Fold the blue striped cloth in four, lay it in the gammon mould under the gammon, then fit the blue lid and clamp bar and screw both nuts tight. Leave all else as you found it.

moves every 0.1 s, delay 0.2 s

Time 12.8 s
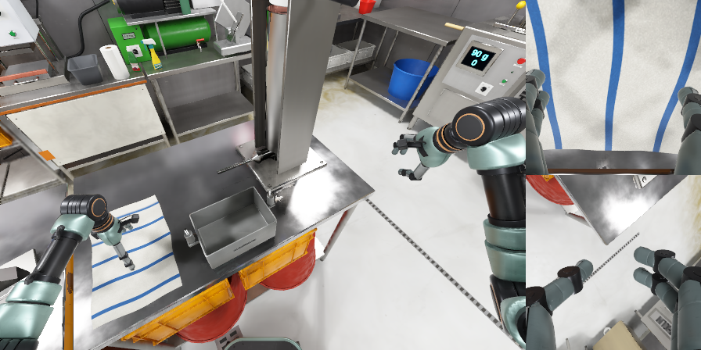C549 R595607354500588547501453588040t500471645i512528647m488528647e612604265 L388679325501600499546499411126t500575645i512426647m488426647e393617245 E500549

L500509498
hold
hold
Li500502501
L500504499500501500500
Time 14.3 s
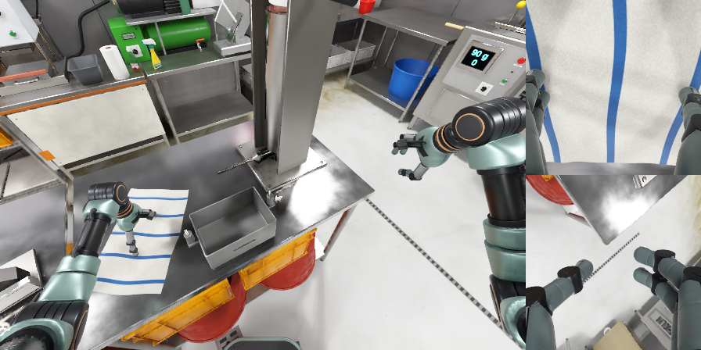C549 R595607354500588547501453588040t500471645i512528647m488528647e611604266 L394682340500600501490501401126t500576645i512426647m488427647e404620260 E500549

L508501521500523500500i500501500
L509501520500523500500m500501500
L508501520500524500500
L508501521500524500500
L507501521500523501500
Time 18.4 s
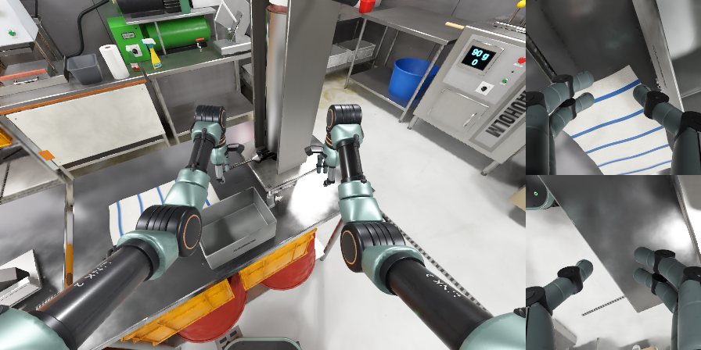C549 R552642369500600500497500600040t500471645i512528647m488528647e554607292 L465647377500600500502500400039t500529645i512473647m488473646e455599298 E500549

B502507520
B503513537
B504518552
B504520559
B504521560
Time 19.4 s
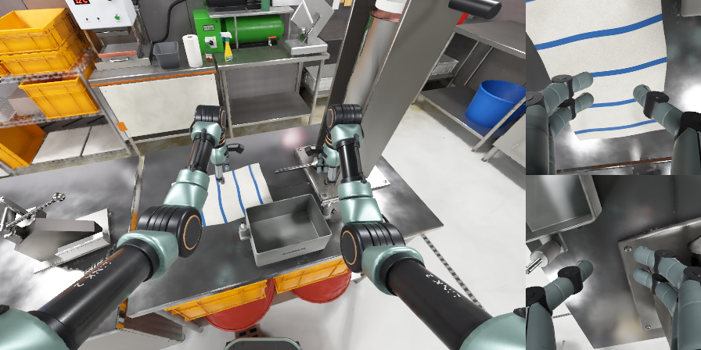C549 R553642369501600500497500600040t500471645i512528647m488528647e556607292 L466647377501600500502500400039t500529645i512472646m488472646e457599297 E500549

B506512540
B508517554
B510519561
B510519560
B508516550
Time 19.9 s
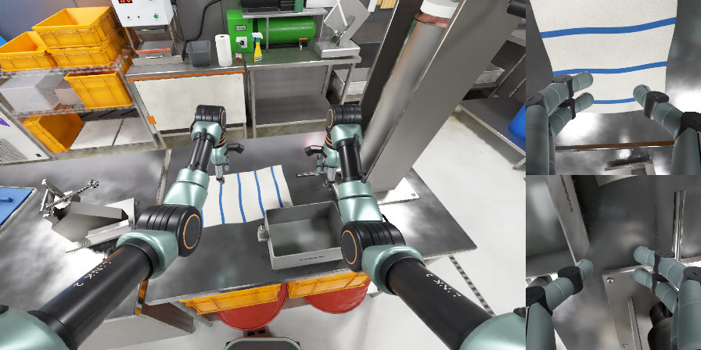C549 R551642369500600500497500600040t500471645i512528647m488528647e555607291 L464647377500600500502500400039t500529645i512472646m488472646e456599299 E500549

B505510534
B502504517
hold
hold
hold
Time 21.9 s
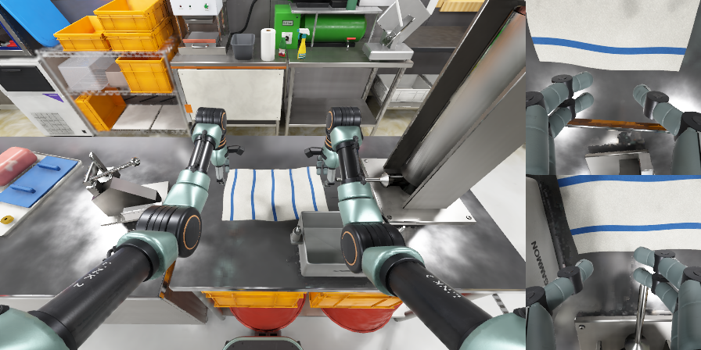C549 R552644369500600500497500600040t500471645i512528647m488528647e554607292 L465649377500600500502500400039t500529645i512472646m488472646e455599298 E500549

R500516499e500518502 L499516498e499517502
R500510499e500515503 L500509499e500514503
L500502499
hold
R499498498
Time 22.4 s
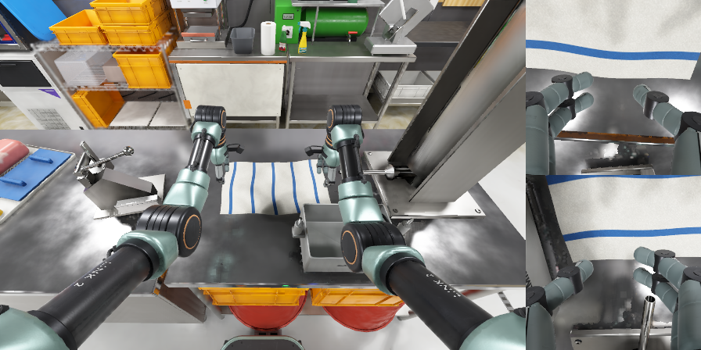C549 R552642369500600500497500600040t500471645i512528647m488528647e554606292 L465647377500600500502500400039t500529645i512472646m488472646e455598298 E500549

hold
hold
R503515508 L506513500
R505529516500501500500 L511525500500501500500
R507535519 L512525500
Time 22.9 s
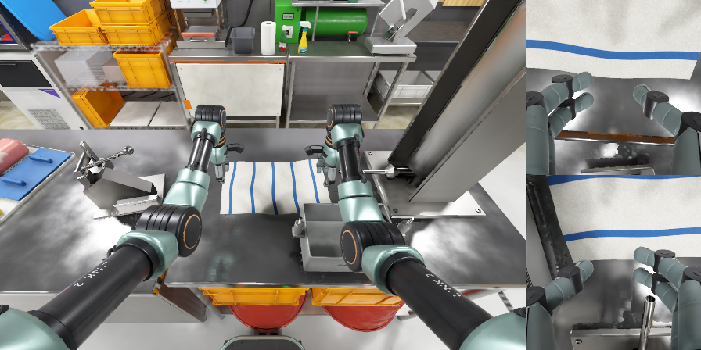C549 R552642370500600500497500600040t500471645i512528647m488528647e554607293 L465647377500600500502500400039t500529645i512472646m488472646e455599298 E500549

R506533518500501500500 L508520500
R504524511 L504514499
R501515504 L502511498
R500510500 L500509498
R500510499 L500508498
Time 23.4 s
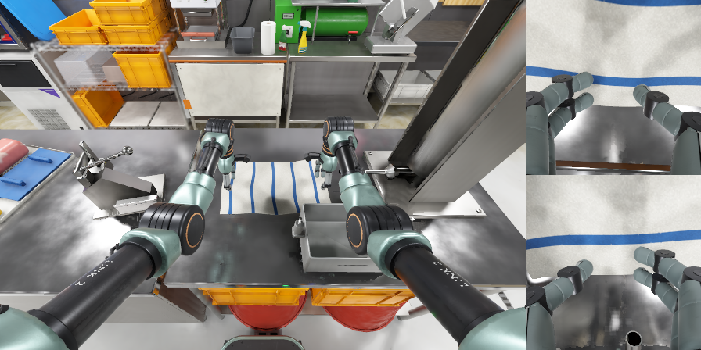C549 R555659378500600499499501600040t500471645i512528647m488528647e556600298 L469659377500600500501500400039t500529645i512472646m488472646e456598298 E500549

R500506498 L499504499
hold
R500501498
L500502498
Rt500504500i500496500m500496500 Lt500496500i500503500m500503500
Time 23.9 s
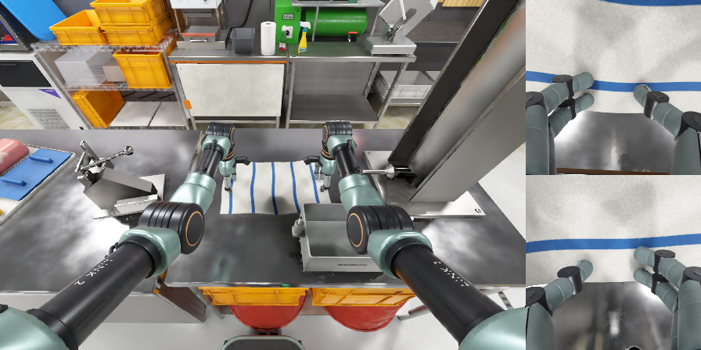C549 R555662379500600500499500600040t500471645i512528647m488528646e556600299 L470662378500600500501500400039t500529645i512473646m488473646e456597299 E500549

Rt500505500i500495500m500495500 Li500504500m500504500
R500501499t500505500i500495500 Lt500496500i500504500
Rt500505500i500495500m500495500 Lt500496500i500504500m500504500
Rt500505500i500495500m500495500 Lt500496500i500504500m500504500
Rt500505500i500495500 Lt500496500i500504500
Rt500505500i500495500m500495500 L499501498t500496501i500504501m500504501
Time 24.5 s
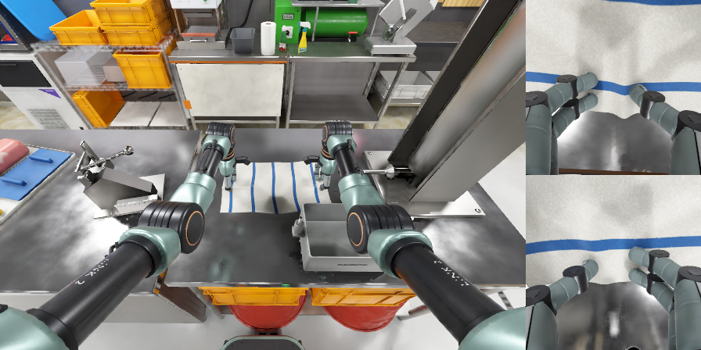C549 R555662379500600500499500600027t500478645i512521647m488522646e556600299 L470662378500600500501500400028t500523645i512478646m488478646e456597299 E500549

Rt500505500i500495500m500495500 Lt500496501i500504501
Rt500505500i500495500m500495500 Lt500496500i500505500m500504500
Rt500505500i500495500m500495500 Lt500495500i500506500m500505500
R500502498t500505500i500495500m500495500 Lt500495500i500506500m500505500
Rt500505500i500495500m500495500 Lt500495500i500505500m500505500
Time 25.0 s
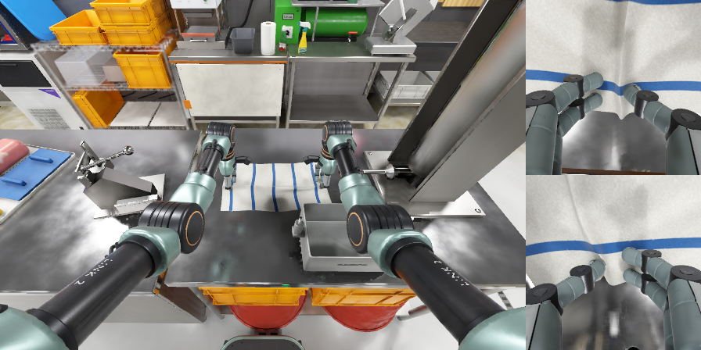C549 R555662379500600500499500600015t500484645i512516647m488517647e556600299 L470661378500600500501500400019t500518645i512483647m488482647e456597299 E500549

Rt500505500i500494500m500495500 Lt500495500i500506500m500505500
Rt500505500i500494500m500495500 Lt500495500i500506500m500505500
Rt500505500i500495500m500495500 Lt500495500i500505500m500505500
Rt500506500i500494500m500494500 Lt500495500i500506500m500505500
Rt500506499i500496499m500494499 Lt500494500i500506500m500506500
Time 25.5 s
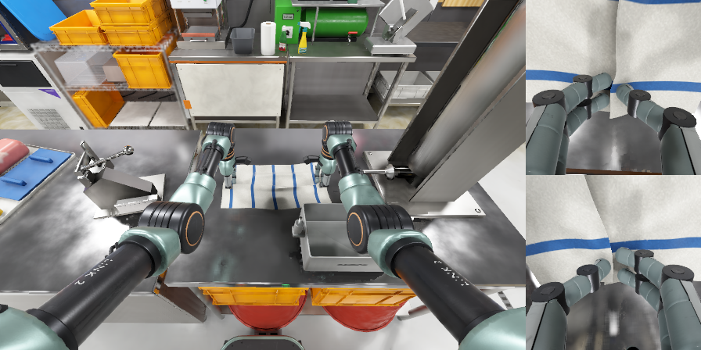C549 R555661379500600500499500600003t500490646i512510648m488510647e556600299 L470661378500600500501500400003t500511646i512491647m488490647e456597299 E500549

Rt500501499i500498499m500494500 Lt500499499i500507499m500506499
Rm500494500 Li500508499m500508499
Rm500494499 Lt500494498i500505498m500505498
Rt500506498i500495498m500497498 Lt500488496i500507497m500507497
Rt500511496i500492497m500496497 Lt500484494i500509495m500509495
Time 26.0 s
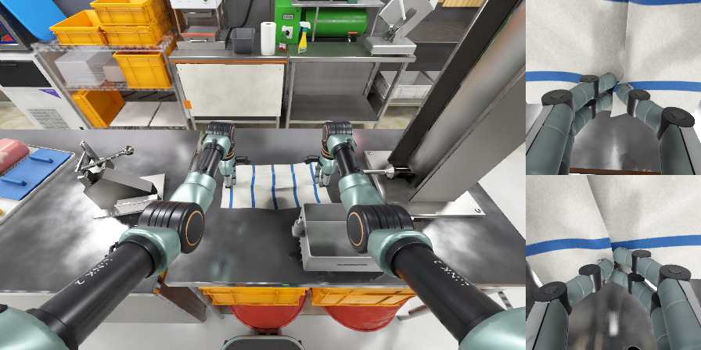C549 R555662379500600500499500600000t500490646i512508647m488504647e556599299 L470661378500600501501501400001t500512647i512495648m488493648e456597300 E500549

Rt500514494i500491496m500493496 Lt500485493
Ri500491496 Lt500487494
hold
hold
Rt500509496
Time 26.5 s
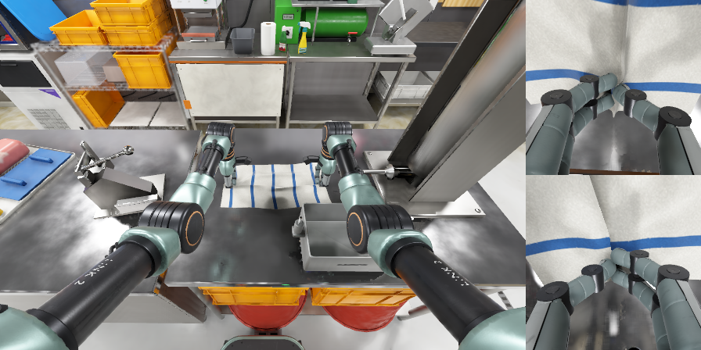C549 R555662379500600500499500600000t500495645i512504645m488504646e556600299 L470661378500600500501500400000t500508646i512496647m488495646e456597299 E500549

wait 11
R500500498 L499501498
R500494498 L499495498
R500487498 L499488498
R500482498 L499482498
R500482498 L499481498
R500488498 L499488498
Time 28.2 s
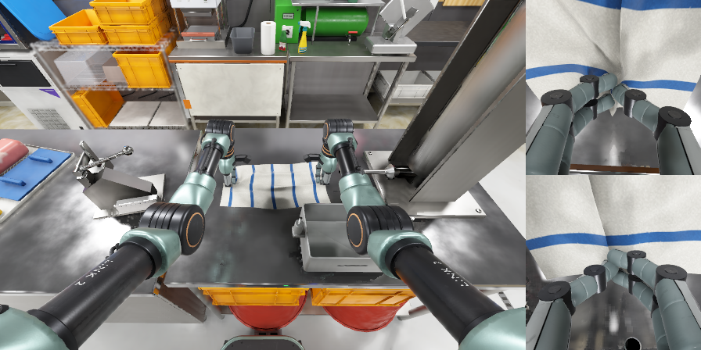C549 R555658378500600500499500600000t500496644i512502645m488505647e556600298 L470658377500600500501500400000t500508646i512496647m488495646e456597298 E500549

hold
hold
hold
L500499498
hold
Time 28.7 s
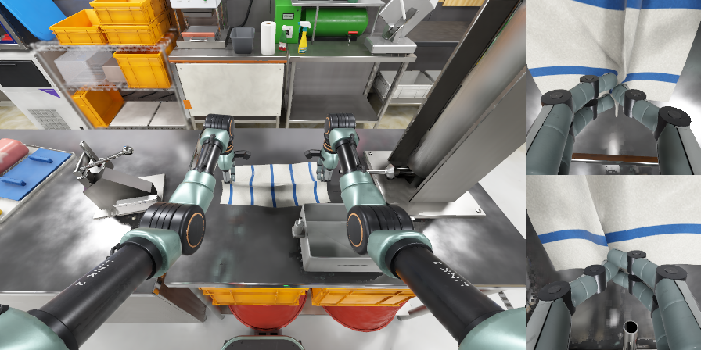C549 R555655378500600500499500600000t500496644i512502645m488505647e556600298 L470655378500600500501500400000t500508646i512496647m488495646e457597298 E500549

R498499498
R498499498
hold
hold
R500499500
R500499501t500499499i500504500m500501498
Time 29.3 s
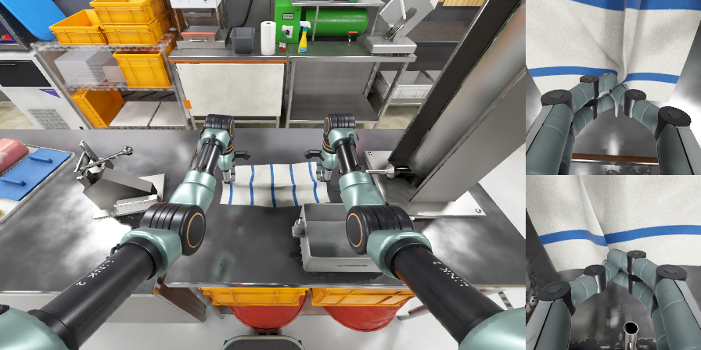C549 R555655378500600500499500600000t500496644i512502645m488505647e556600298 L470655377500600500501500400000t500508646i512496647m488495646e457597298 E500549

R500499501t500482501i500518502m500516500
R500499501t500477502i500527502m500522500
R500499501t500474502i500525502m500525501
R500499501i500516500
R500499501t500491500
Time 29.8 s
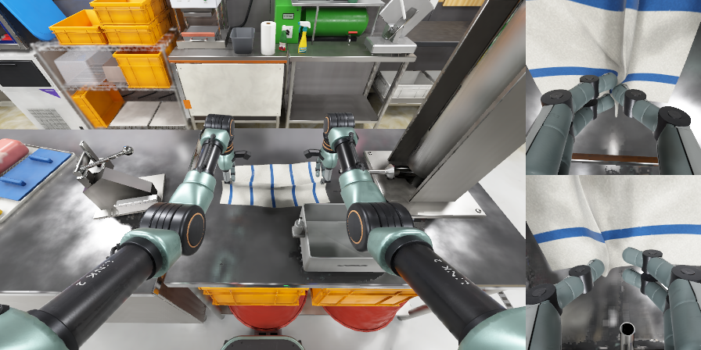C549 R555655379500600500499500600026t500478646i512522647m488520647e556599299 L470655378500600500501500400000t500508646i512496647m488495646e457597298 E500549

R500499501
R500499501
R500499501
R500499501
R500499501
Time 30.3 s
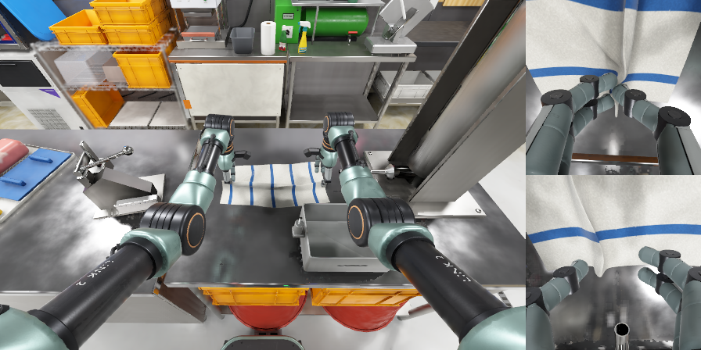C549 R555655381500600500499500600050t500466646i512533647m488533647e556596301 L470655377500600500501500400000t500508646i512496647m488495646e457597298 E500549

R500499501
R500499500
R500498500
hold
hold
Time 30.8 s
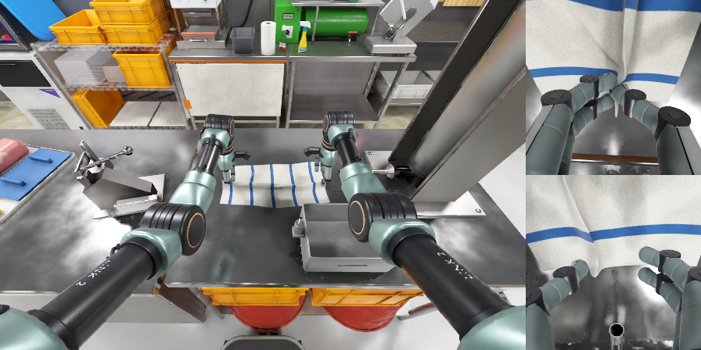C549 R555655382500600500499500600050t500466646i512533647m488533647e556594302 L470655377500600500501500400000t500508646i512496647m488495646e457597298 E500549

hold
R500507498
R500515498
R500516498
R500512498
R499505497
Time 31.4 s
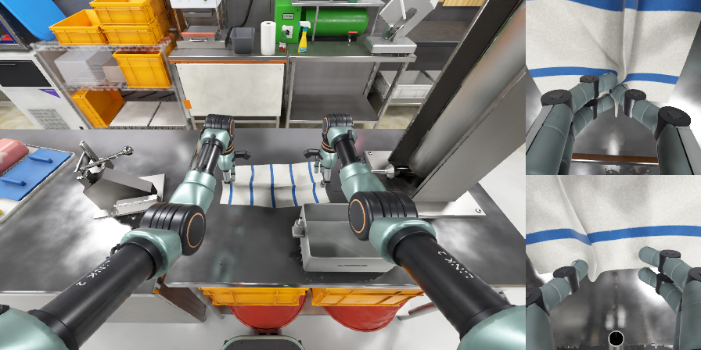C549 R555660382500600500499500600050t500466646i512533647m488533647e557593303 L470655377500600500501500400000t500508646i512496647m488495646e457597298 E500549

R499502497
hold
hold
R500502497t500500499
Rt500503499i500498500m500498500
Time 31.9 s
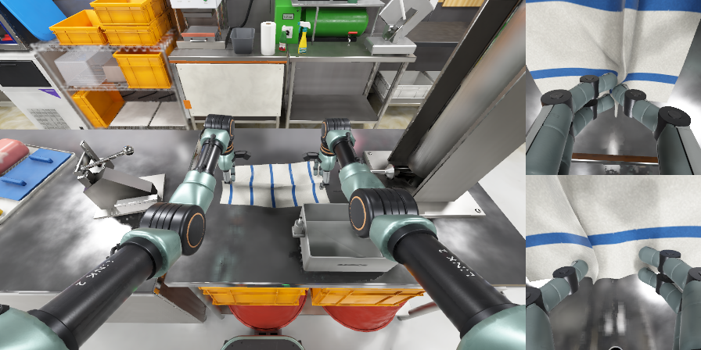C549 R555662383500600500499500600050t500466646i512533646m488533647e557592304 L470655378500600500501500400000t500508646i512496647m488495646e457597299 E500549

R500501497t500505500i500495500m500495500
R500500497
Rt500504500i500495500m500495500
Rt500505500i500495500m500495500
Ri500495500m500495500
